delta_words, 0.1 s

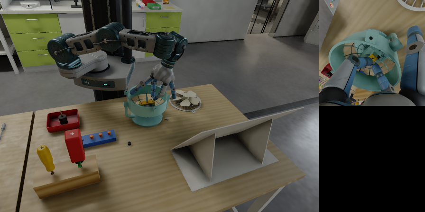R 17 530 736, -28 95 -11, 36 0 -93, 4, tips 0 -11 158, 111 0 149, 0 12 158, -111 0 149. Base. Camera 654, 5 62 78, 100 -8 0

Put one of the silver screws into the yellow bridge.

R down 4 close 4t500504498i501500499m500494497r496500497 B500500500
